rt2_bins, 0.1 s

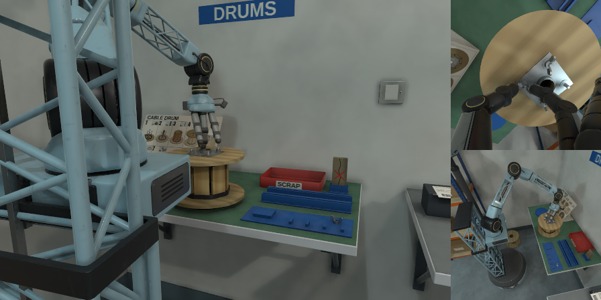R 717 73 1021, -10 -6 -99, -84 -54 12, 19, tips 0 -26 174, 30 125 157, 0 17 178, -30 125 157. Base. Camera -392 -372 1231, 93 30 -20, 30 -95 -1

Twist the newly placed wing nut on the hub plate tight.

0 128 128 128 128 128 136 249 128 128 128 128 128 128 128 130 130 128 128 128 128 128 128
